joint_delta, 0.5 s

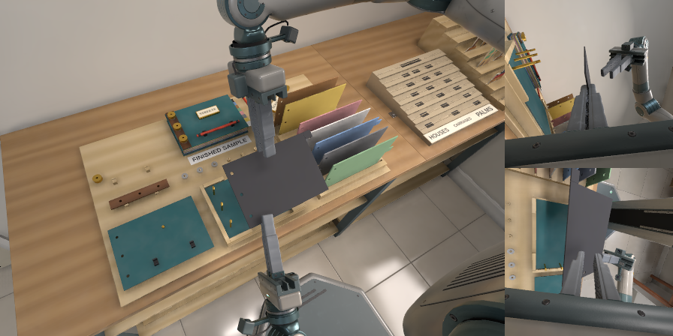R joints 93 2 -95 85 -62 89 -9, 472 103 243, -43 -1 -90, -90 0 43, 18. L joints 18 44 -103 116 -107 -89 16, 368 146 130, 87 -26 41, -42 0 91, 2. Torso joints 791. Base. Camera 201 310 695, 45 -30 -84, -47 -88 6

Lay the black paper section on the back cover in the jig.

R537460421621290364657500 L512543514595728587492498 T502 B500500500
